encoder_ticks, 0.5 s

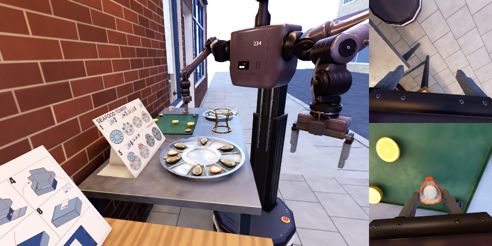R joints 72 132 -117 103 -47 4 -87, 53 -597 83, 0 0 -100, -56 -83 -1, 50. L joints -29 111 12 117 -65 8 126, 380 389 197, 0 0 -100, 0 100 0, 110. Torso joints 786. Base. Camera 974 535 482, -59 -74 -33, -77 63 -5
2864,3554,714,3224,1508,2089,1058,50,1717,3313,2186,3375,1305,2144,3483,110,786,0,0,2048

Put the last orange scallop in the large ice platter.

2868,3471,747,3445,1469,1931,1182,44,1723,3312,2185,3377,1301,2146,3483,110,784,0,0,2048
